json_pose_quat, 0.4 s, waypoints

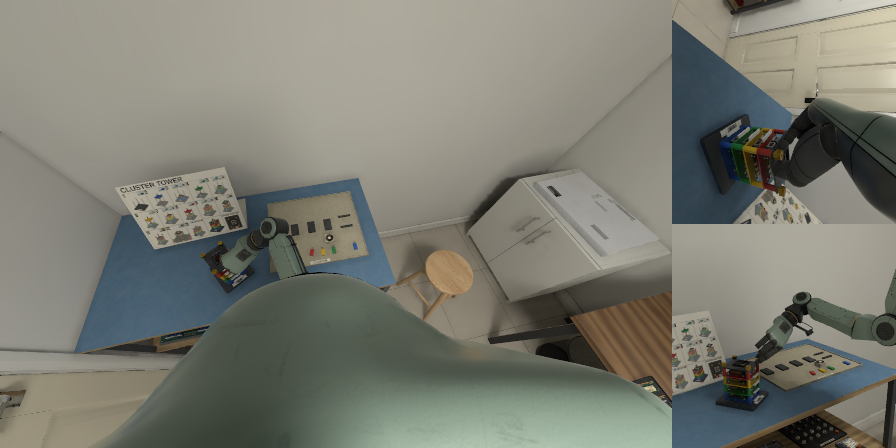R 502 298 156, 48 54 -69, -75 66 0, 10, tips 18 35 148, 22 74 150, 8 54 76, -13 52 68. Base. Camera 97 -14 941, 52 -11 -85, -20 -98 0
{"arm": {"position": [0.502, 0.298, 0.156], "rotation": [0.359, -0.381, 0.836, 0.162], "gripper": 0.010, "thumb": [0.018, 0.035, 0.148], "index": [0.022, 0.074, 0.150], "middle": [0.008, 0.054, 0.076], "ring": [-0.013, 0.052, 0.068]}, "base": [0.000, 0.000, 0.000]}

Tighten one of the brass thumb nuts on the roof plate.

{"arm": {"position": [0.503, 0.298, 0.154], "rotation": [0.345, -0.429, 0.815, 0.181], "gripper": 0.009, "middle": [0.008, 0.053, 0.076], "ring": [-0.013, 0.051, 0.068]}}
